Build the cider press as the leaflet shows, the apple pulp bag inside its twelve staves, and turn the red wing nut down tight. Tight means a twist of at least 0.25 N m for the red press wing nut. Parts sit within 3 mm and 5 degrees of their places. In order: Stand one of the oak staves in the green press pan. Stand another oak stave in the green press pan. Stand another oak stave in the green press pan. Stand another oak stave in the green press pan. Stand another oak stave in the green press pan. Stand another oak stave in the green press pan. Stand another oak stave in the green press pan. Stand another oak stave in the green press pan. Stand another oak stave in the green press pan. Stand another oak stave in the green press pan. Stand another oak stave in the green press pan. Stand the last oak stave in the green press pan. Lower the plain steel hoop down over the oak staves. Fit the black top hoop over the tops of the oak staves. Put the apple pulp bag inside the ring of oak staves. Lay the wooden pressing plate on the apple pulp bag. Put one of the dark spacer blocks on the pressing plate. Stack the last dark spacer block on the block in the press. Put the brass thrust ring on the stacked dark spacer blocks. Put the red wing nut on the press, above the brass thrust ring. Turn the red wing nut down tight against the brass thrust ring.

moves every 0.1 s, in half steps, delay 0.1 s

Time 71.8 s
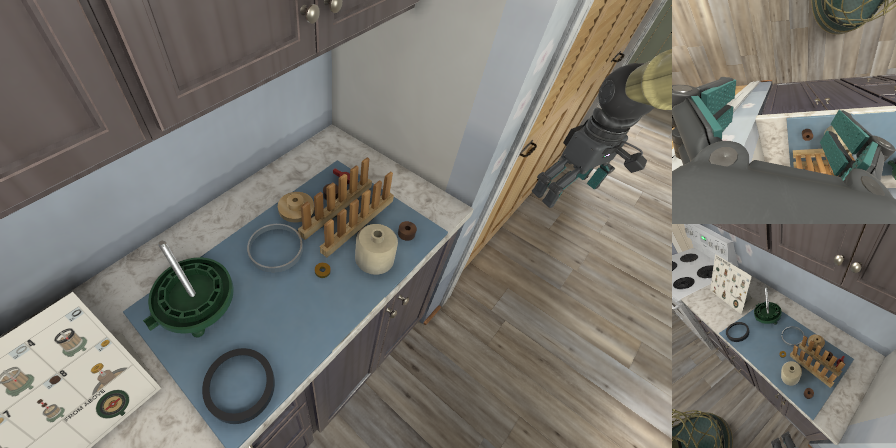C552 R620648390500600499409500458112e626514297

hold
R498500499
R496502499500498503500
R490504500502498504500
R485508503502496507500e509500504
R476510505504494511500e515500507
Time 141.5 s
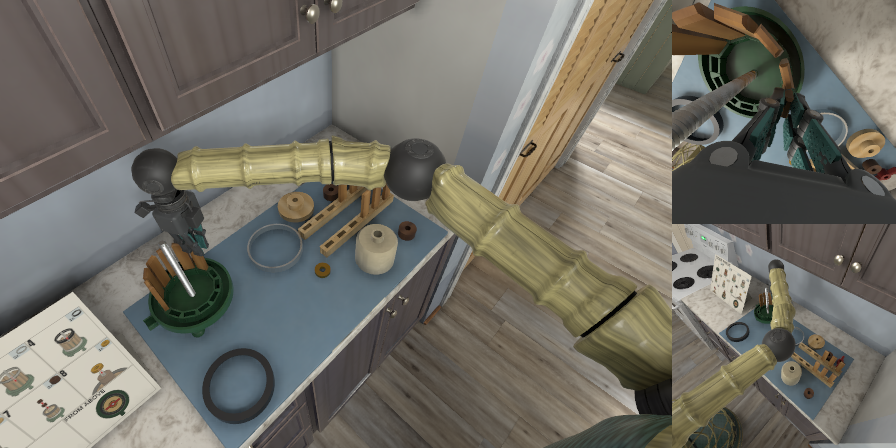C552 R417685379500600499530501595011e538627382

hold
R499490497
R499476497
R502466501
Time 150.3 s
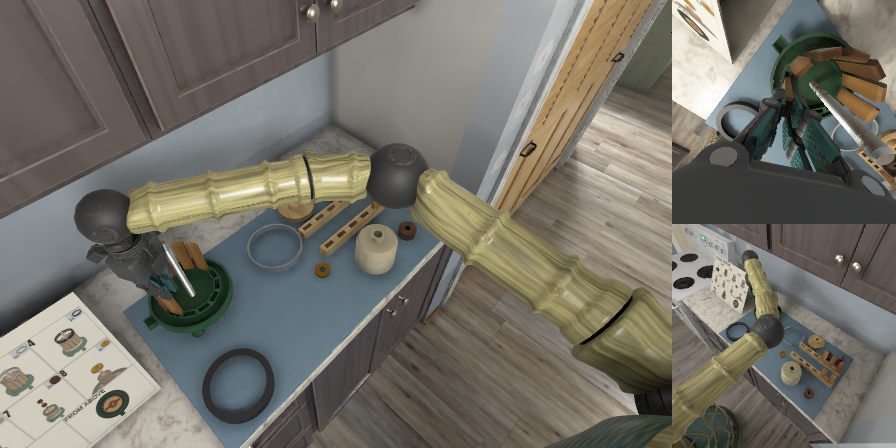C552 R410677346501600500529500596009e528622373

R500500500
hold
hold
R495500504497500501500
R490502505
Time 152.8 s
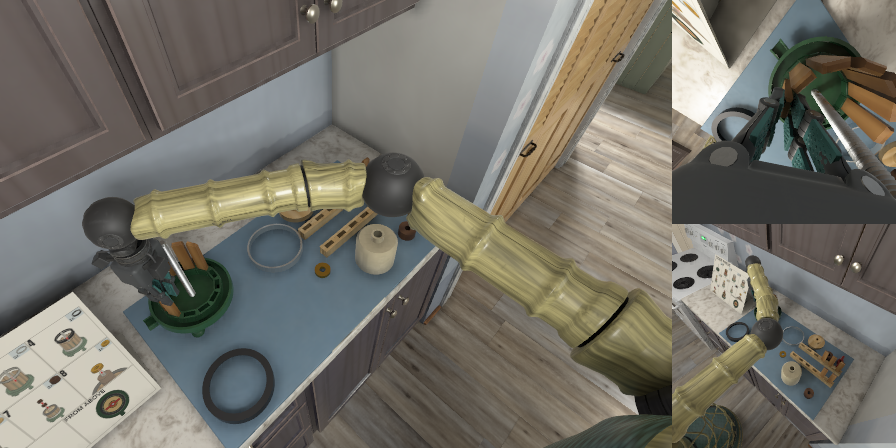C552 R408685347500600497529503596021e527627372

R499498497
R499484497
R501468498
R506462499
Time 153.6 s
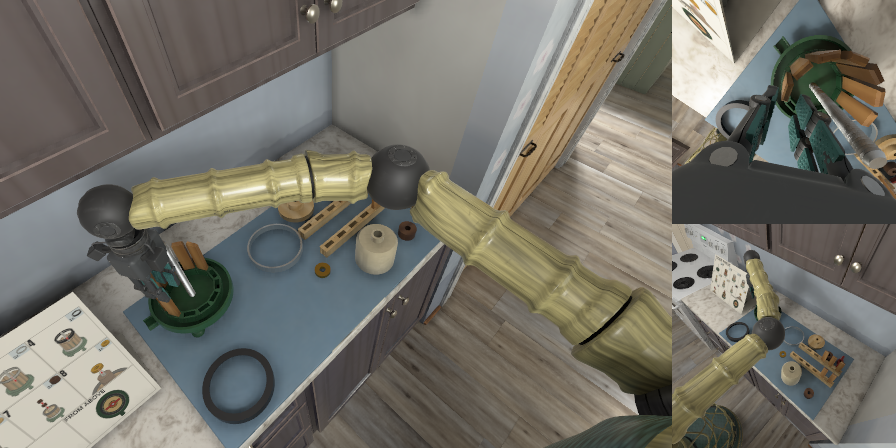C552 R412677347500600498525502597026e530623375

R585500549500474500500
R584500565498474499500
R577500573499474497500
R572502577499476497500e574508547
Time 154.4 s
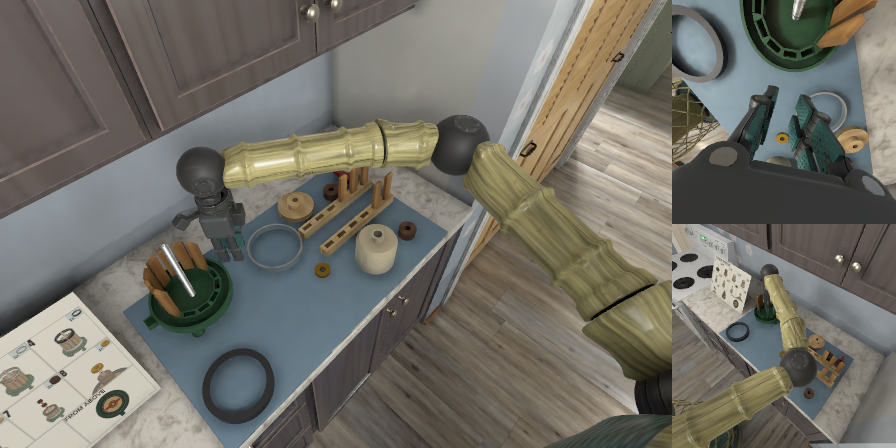C552 R442677371500600498491502600026e563624398

R566512579500480500500
R567512581501480498500e571512526
R567512581501478498500
R565514581500478500500
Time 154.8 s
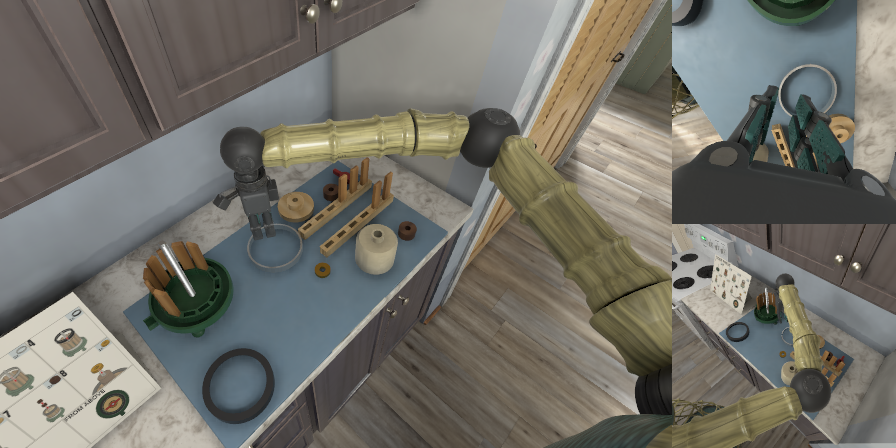C552 R459680392500600499473501596026e579626404

R565512581500480500500
R567512581501480498500
R566512579501480498500e561512512
R565512581500480500500
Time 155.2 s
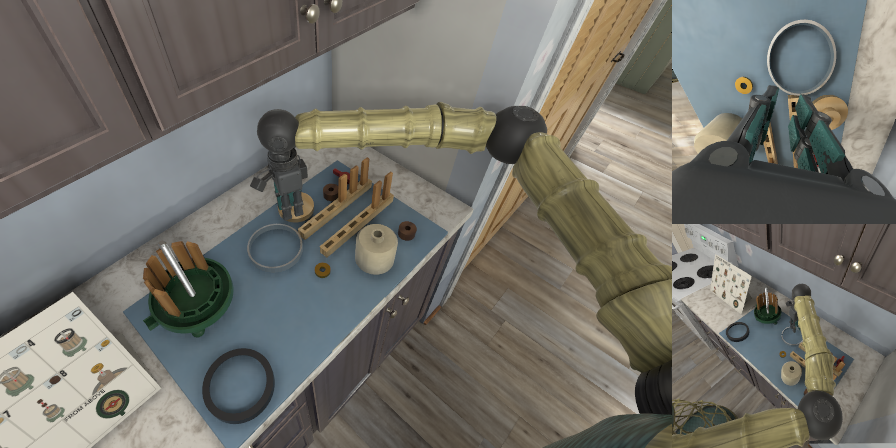C552 R471683408500600499460501591026e594626408

R565512581500480500500
R565510581500478500500
R565512581501478498500
R565512581501480498500e550508503
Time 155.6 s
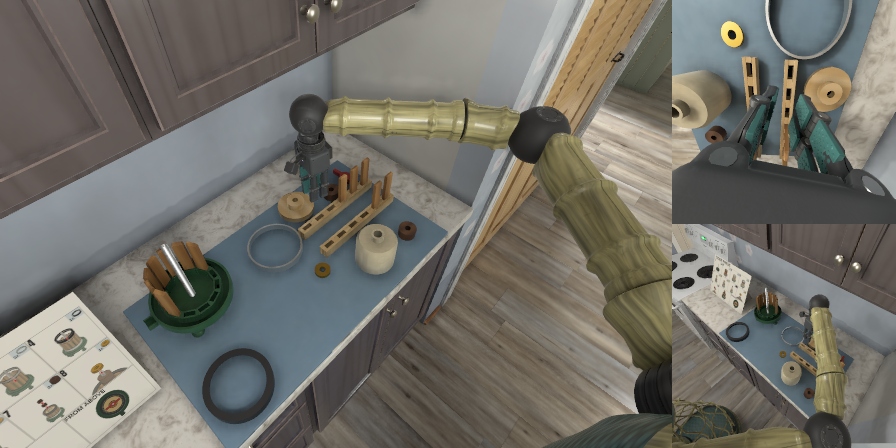C552 R487686428500600499444501583026e607628410

R561512579500480500500e546512503
R557510571500482500500
R548506559502484501500
R534506540503490499500
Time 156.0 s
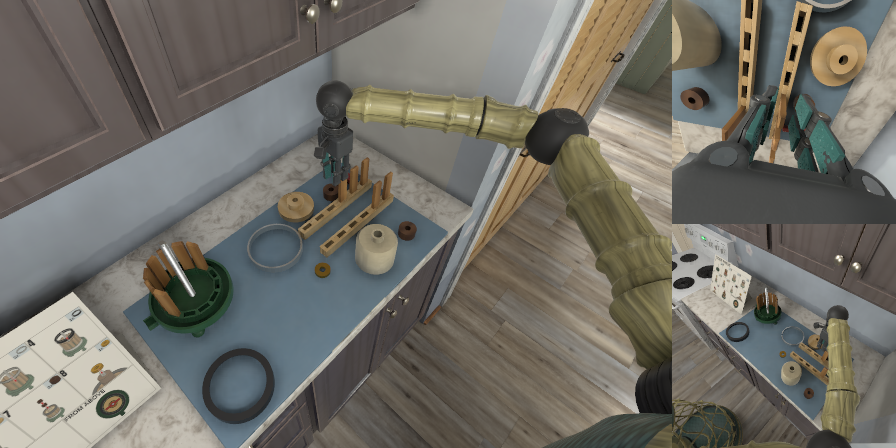C552 R501689446500600499432501573026e617630411

R521500523501494498500
R508500510
hold
hold
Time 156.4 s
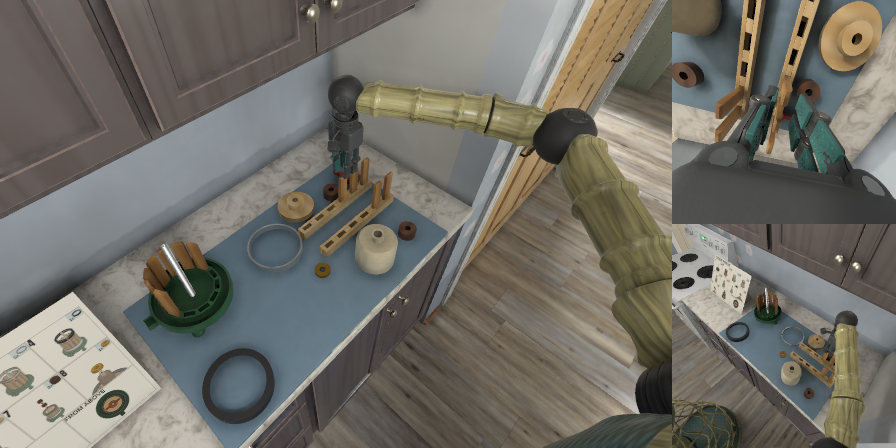C552 R506690452500600500428500569026e620630411

hold
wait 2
R499508497
R499518497
R499528497
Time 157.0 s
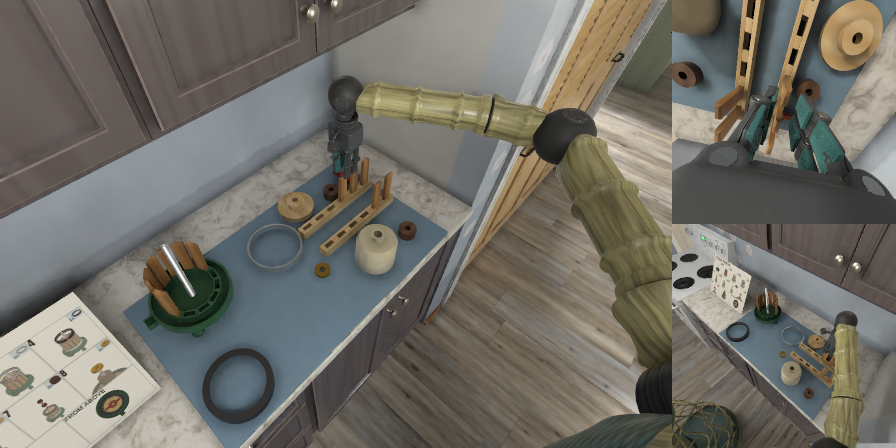C552 R506691452500600500428500569026e620630411

R498530499
R498526499
R499516497
hold
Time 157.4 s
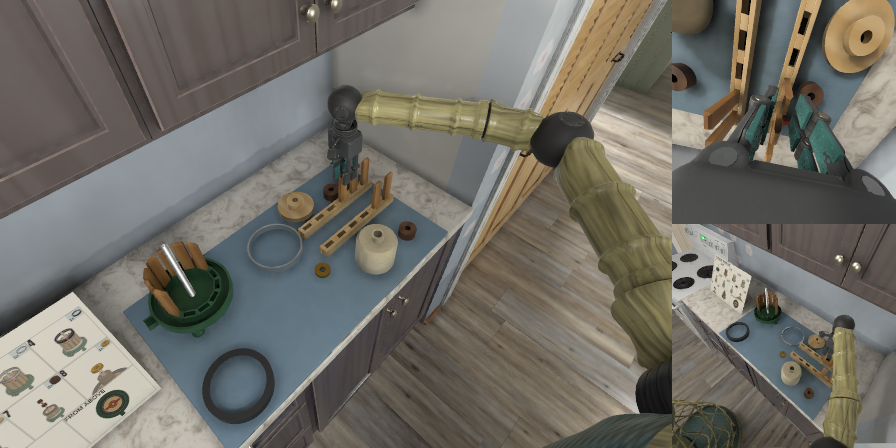C552 R506697452500600500428500569026e619632411

hold
R500498500500500500474
hold
hold
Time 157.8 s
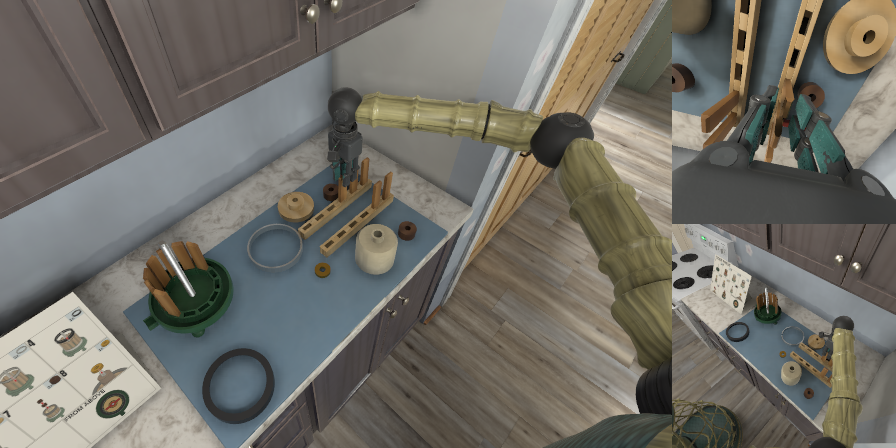C552 R506698452500600500428500569024e619632411

hold
hold
hold
R499482497
R499464497e506496499
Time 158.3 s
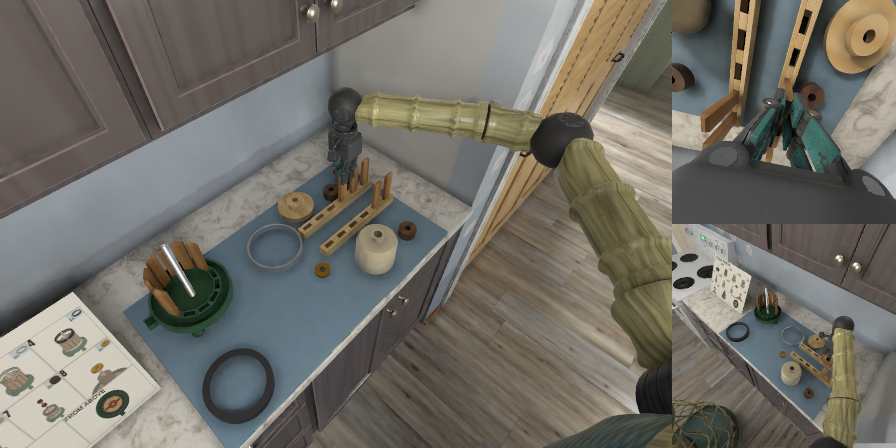C552 R506698452500600500428500569009e619632411

R498446496
R494438491500502500500
R478438472500506500500
R463452450500508500500
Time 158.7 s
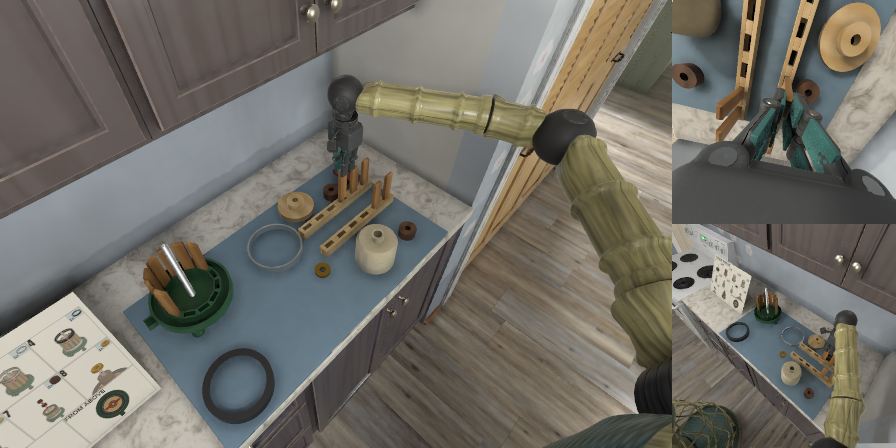C552 R506687451500600500428500570009e620629411

R447462434500510500500
R439472424500512500500
R434482418500514500500e454496497
R433492415500514500500e446502496
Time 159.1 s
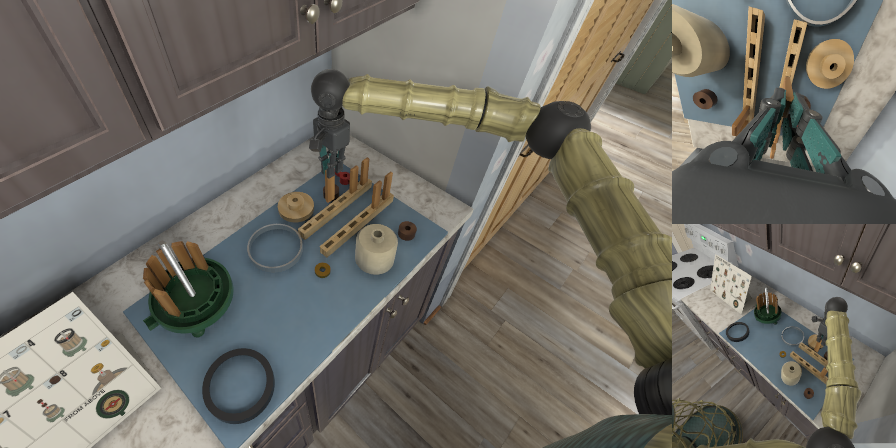C552 R497680440500600500433500574009e613625411

R433500415500514500500e447502495
R435498416500514500500
R435496416500514500500
R433500415500514500500
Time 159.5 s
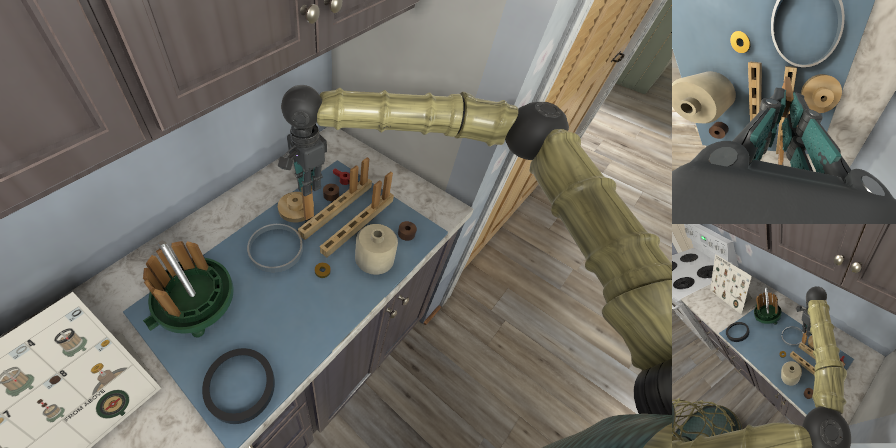C552 R483678422500600500441500581009e601625409

R433500415500514500500
R435500416499514502500e436502485
R435498416499514502500e437508484
R435500416500514500500
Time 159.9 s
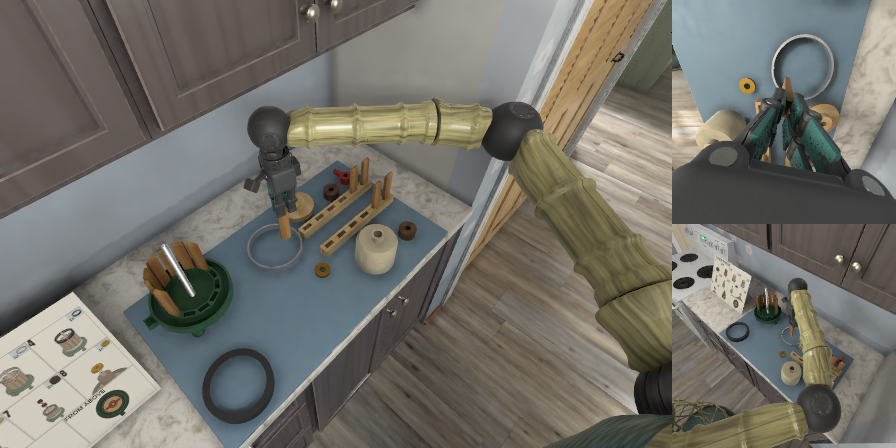C552 R467678401500600500452500588009e587624407

R432500417502514501500
R432500417502514501500
R432496417499514502500
R434498418499514502500e426502467
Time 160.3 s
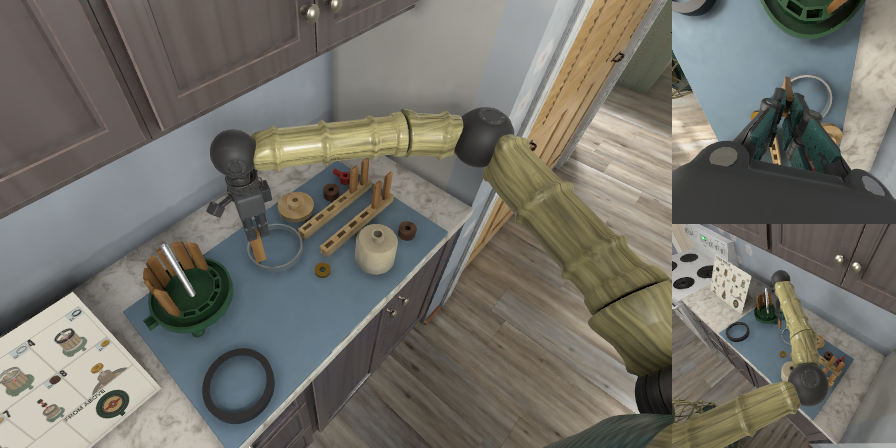C552 R454678385500600500460500592009e571623401

R434500418502514501500e424508463
R431500418502512501500e426504460
R429498422499512502500
R429500425499512502500
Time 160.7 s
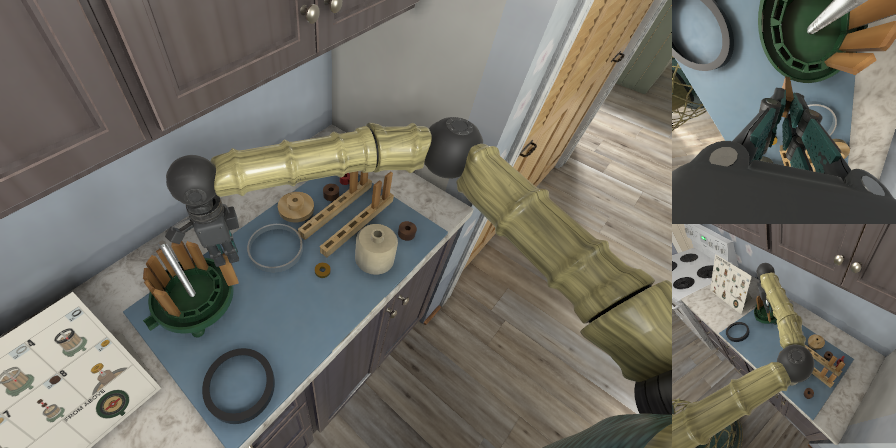C552 R437678365500600500471500596009e555624393

R434500437502508501500
R441500448502504501500
R457498463
R473496478
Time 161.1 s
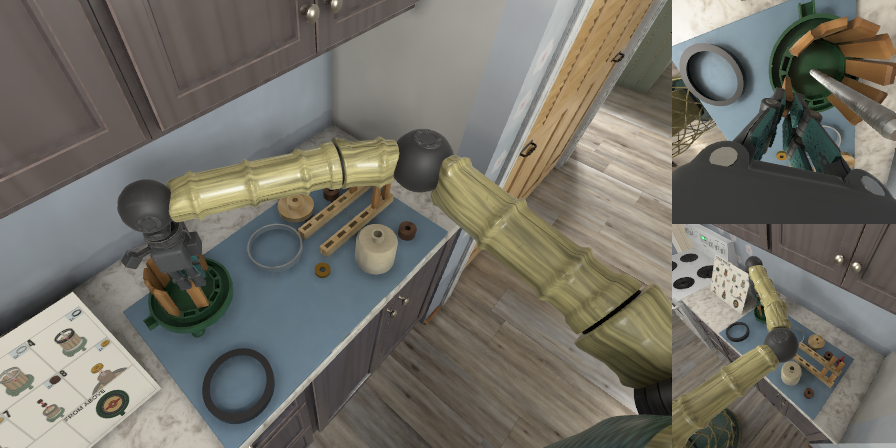C552 R423678351501600500477500597009e540623383

R490498494
R498500499
hold
hold
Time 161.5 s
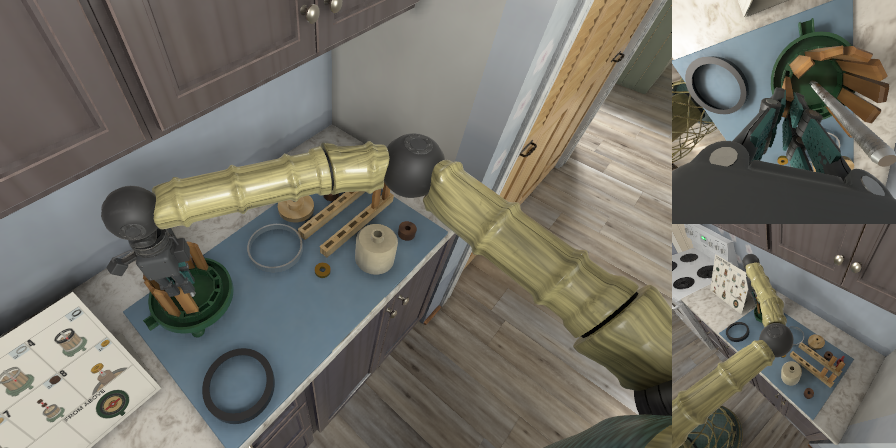C552 R420678348500600500478500597009e536623380

hold
R494500498498500499500
R487500499
R487502499498500499500
R490502496
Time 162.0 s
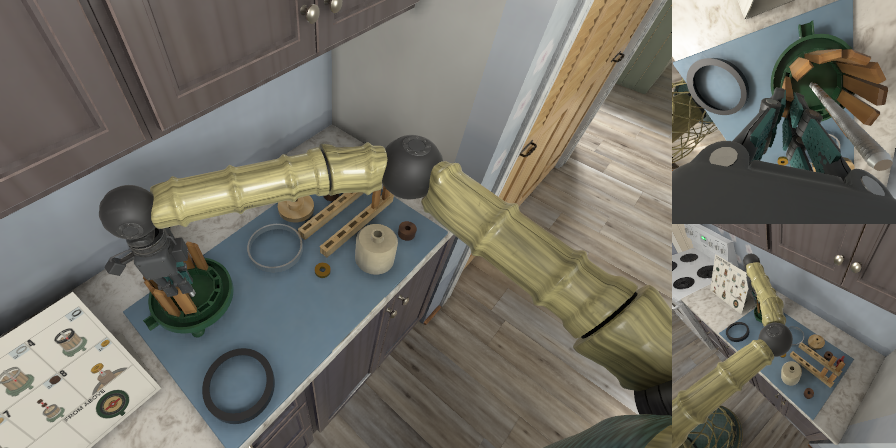C552 R418678348501600499477501597009e535623379

R497502498499500502500
R500504500
R500508500
R498512499
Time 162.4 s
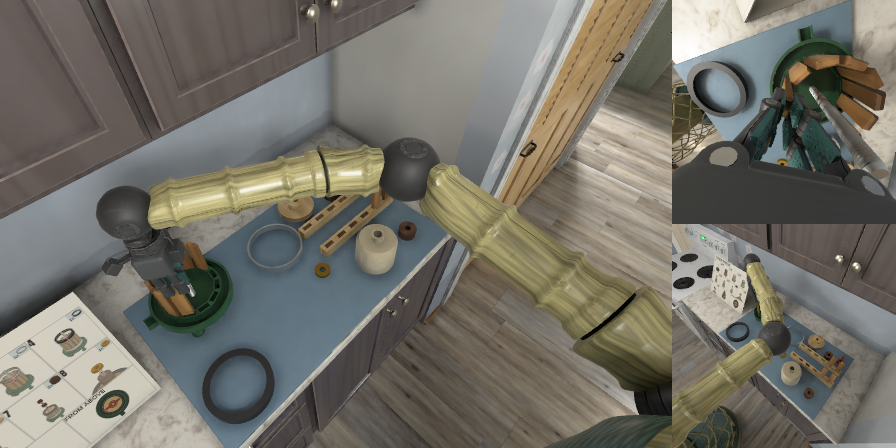C552 R417679348500600498477502597009e534623379

R498518499
R501522498
R501522498
R500518500
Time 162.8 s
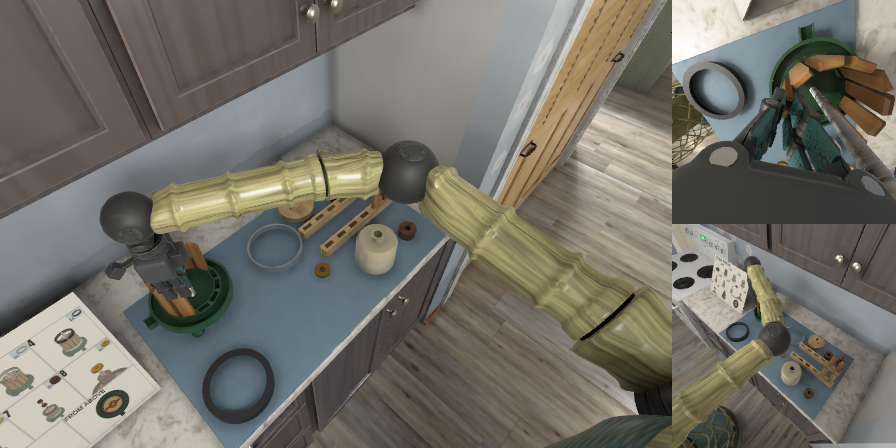C552 R417682348500600498477502597009e534625379

R498510499
R498506499
Re502510501
hold
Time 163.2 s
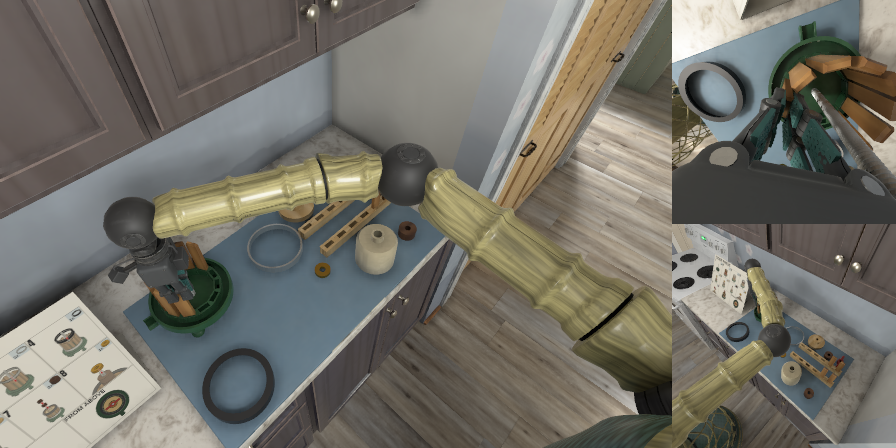C552 R417685348501600498477502597009e534626378

hold
R500502500500500500517
hold
hold
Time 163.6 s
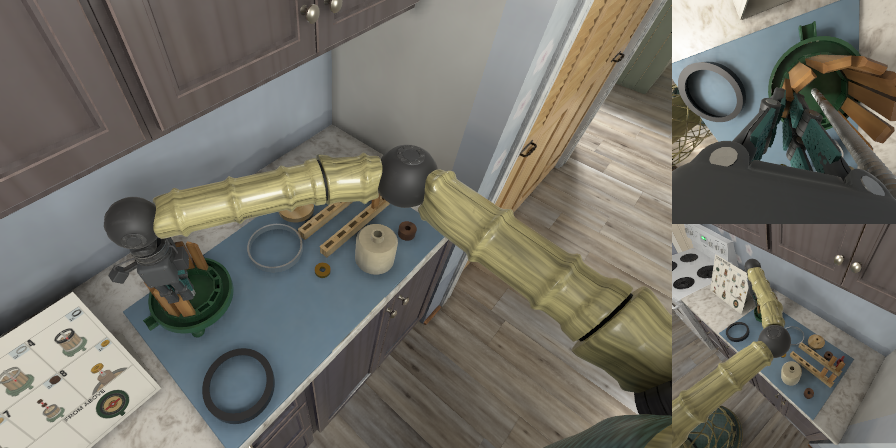C552 R417685348501600498477502597014e534628378

hold
R500494500
R501482498
R501468498
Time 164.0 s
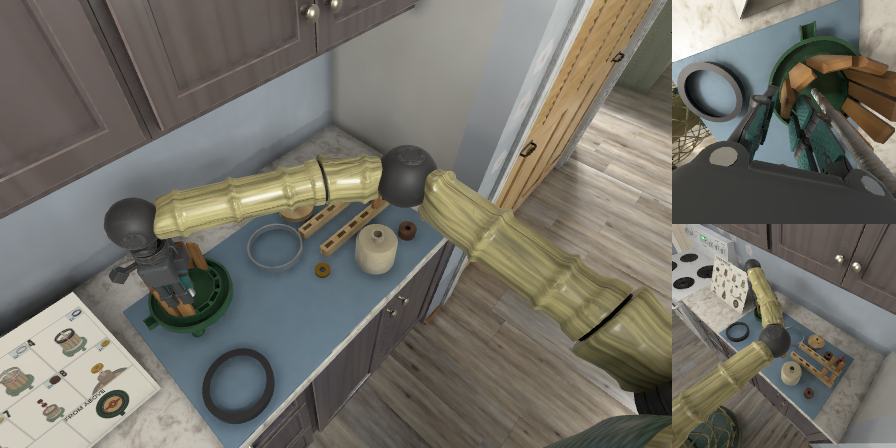C552 R417685348500600498477502597026e534627379

R504462500500498500500
R514466504
R540478516500496500500
R564492529500492500500
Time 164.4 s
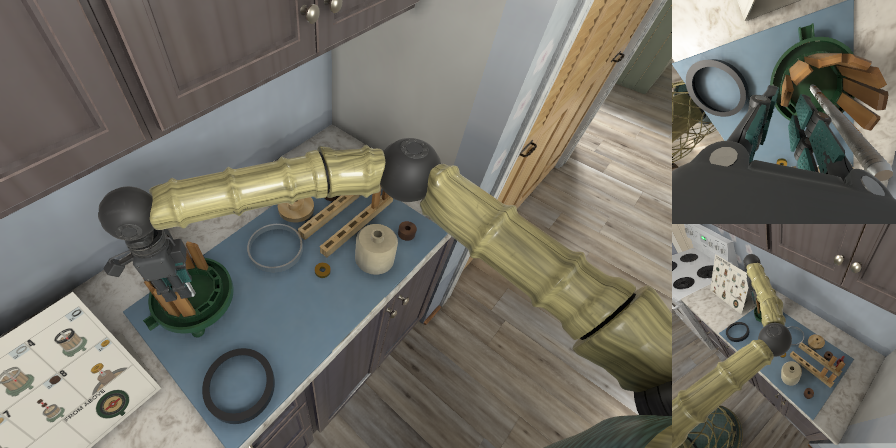C552 R418679348500600498477502597026e535624379

R583500545500490500500
R588502556498488499500e584506558
R588504563498488499500e586508555
R586508566499488497500e585512549
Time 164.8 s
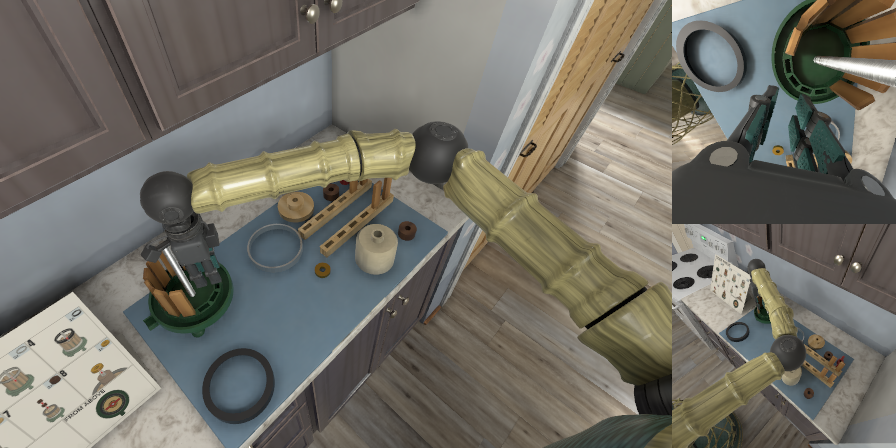C552 R434677357500600499470501595026e551623391

R585510568499488497500
R582512569498488499500
R581512570500488500500
R580510572501488498500
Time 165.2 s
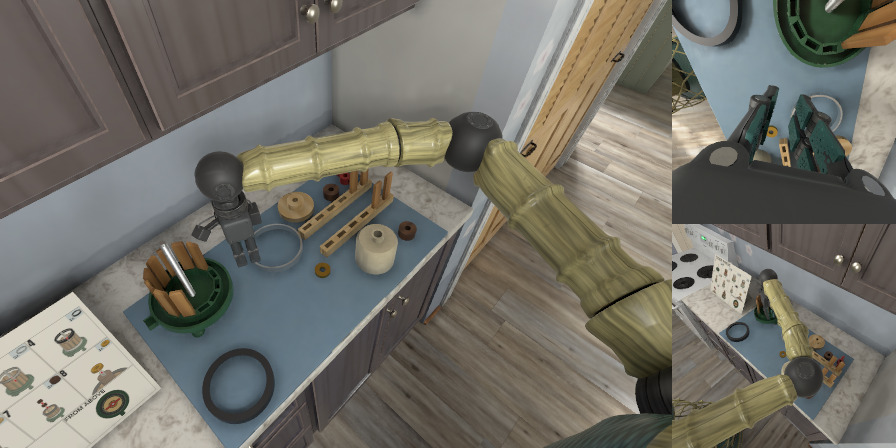C552 R452679372500600499461501592026e570625401

R580510572499488497500e583508526
R580510572499488497500e587516524
R580510572500488500500
R578508571500488500500
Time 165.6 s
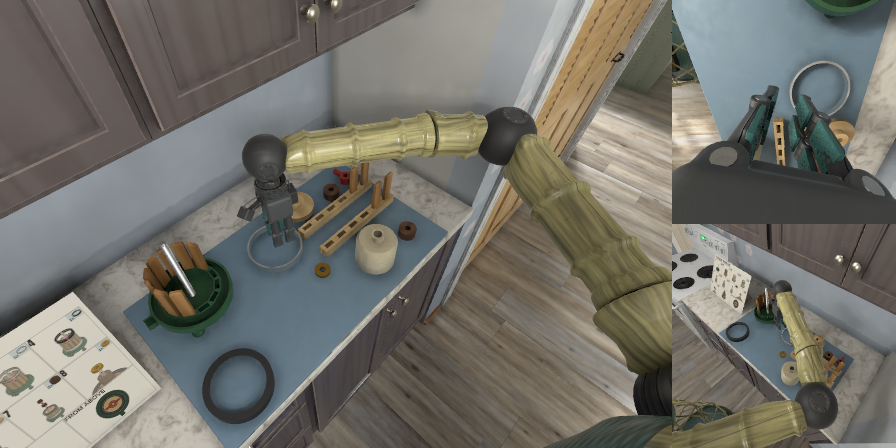C552 R470682388500600499453501588026e589627407

R578512568501488498500
R577510570501490498500e579506510
R578510571498490499500e578508507
R578510571498488499500e575510505
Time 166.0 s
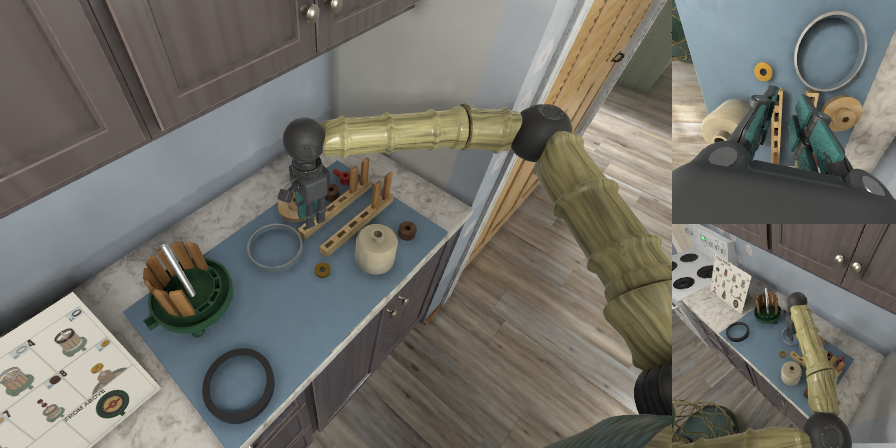C552 R487684404500600500445500584026e608627410

R577508573501488498500e577506502
R578512571501488498500e574504499
R577512570500488500500e570504497
R575506571500490500500e569504496
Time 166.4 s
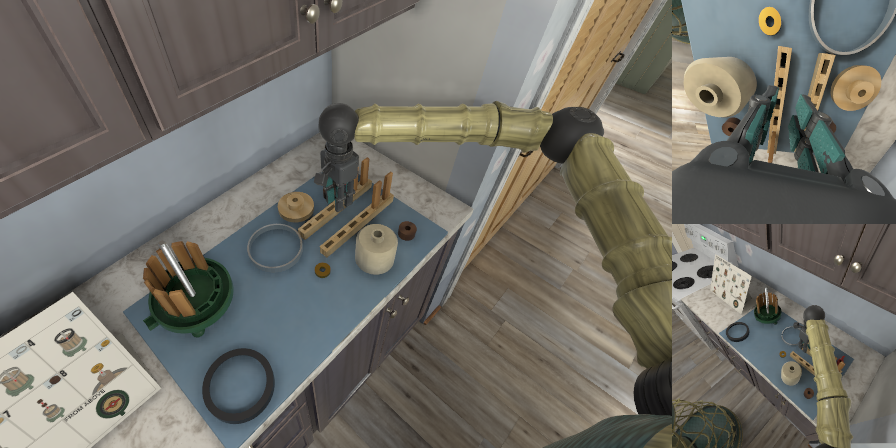C552 R504687420500600499438501578026e625629411

R578510571501490498500
R577510570503488499500
R569510563500490500500
R558506551500492500500
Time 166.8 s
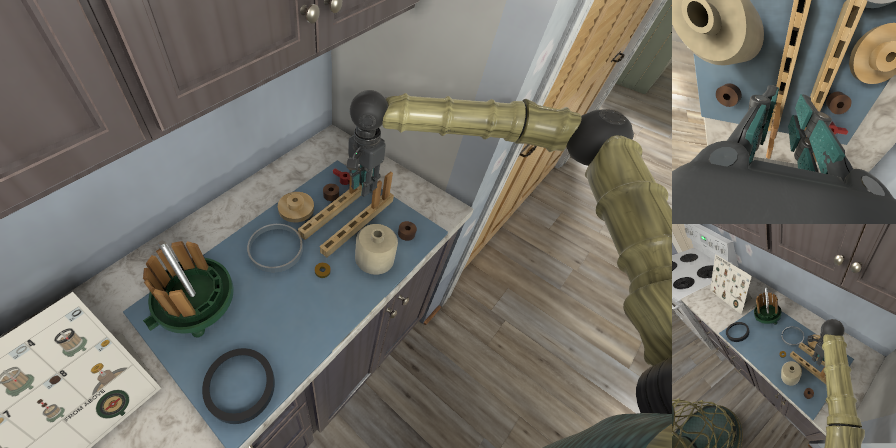C552 R521689436500600500431500573026e639630409

R540502535500494500500
R524500522
R509500508501498498500
R502500501
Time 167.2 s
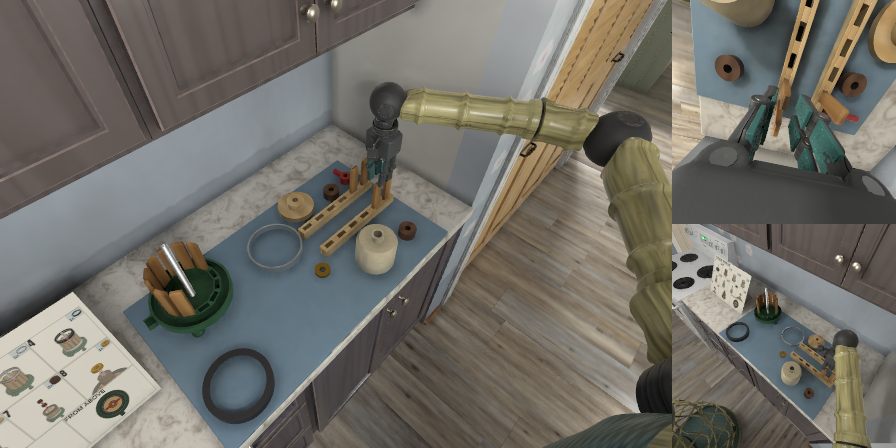C552 R531690445500600499428500570026e646630408

hold
hold
hold
R499508497e502510501
R499518497
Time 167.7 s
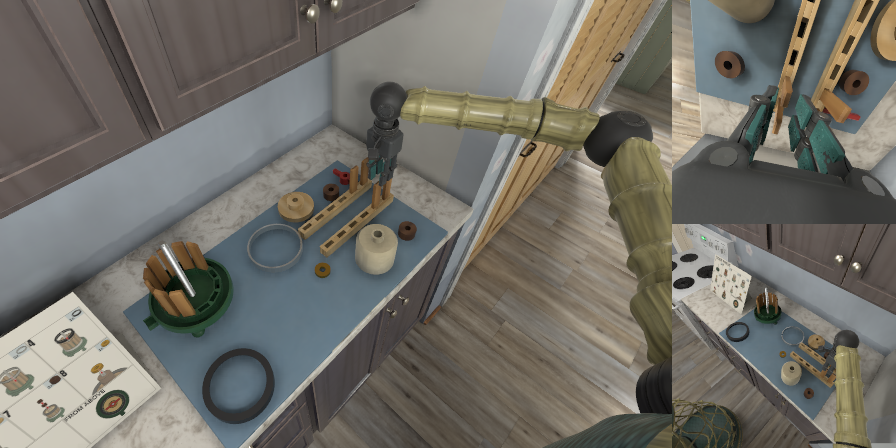C552 R531690445500600500428500569026e646629408

R500528500
R499530502
R500526500
R499514497
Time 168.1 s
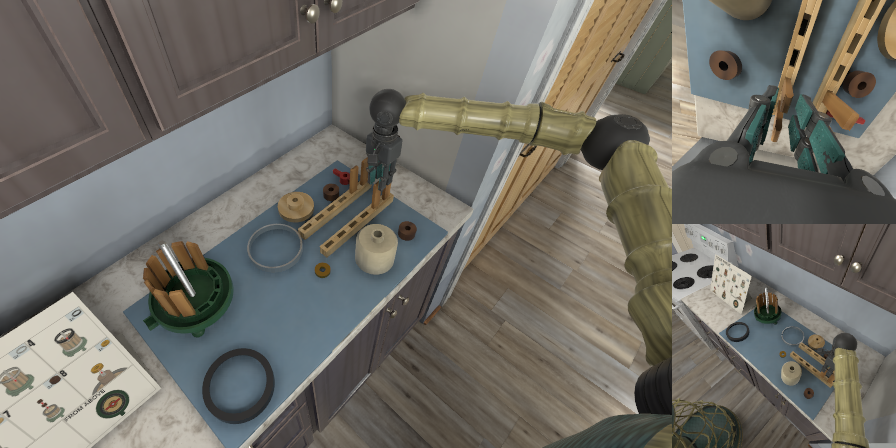C552 R531695446500600500428501569026e646632408

R499506497
hold
hold
R500498500500502500474
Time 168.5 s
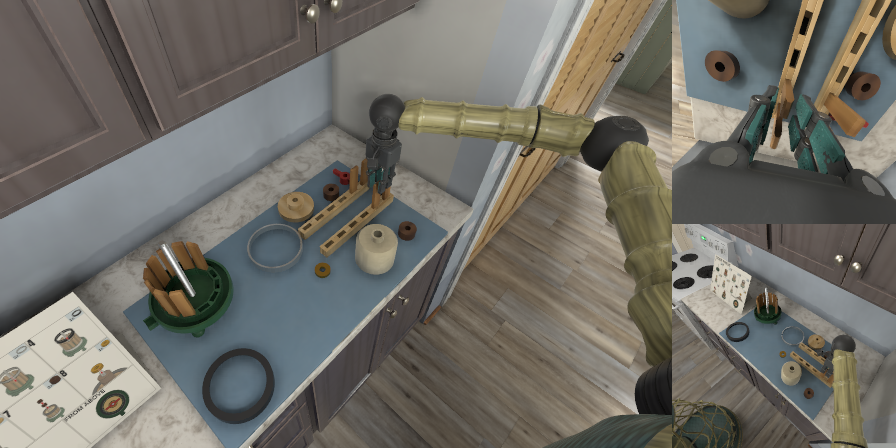C552 R531698445500600500428500569026e646632408

hold
hold
hold
hold
